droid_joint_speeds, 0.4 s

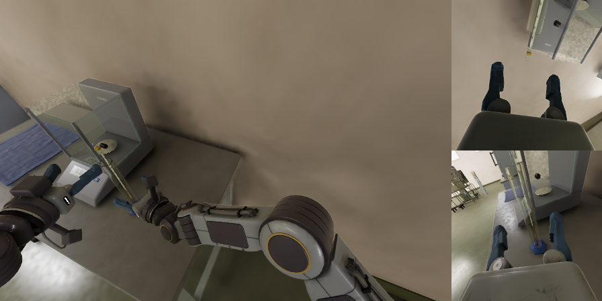R joints 120 -9 32 78 -2 39 -25, 594 66 1087, 88 47 -9, 47 -88 0, 72. L joints 114 45 83 93 26 14 110, 586 135 1225, 88 -44 -19, 45 89 1, 72. Torso joints 483. Base. Camera 232 -37 1528, 62 -32 -72, -46 -89 0

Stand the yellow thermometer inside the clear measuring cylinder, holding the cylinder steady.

done
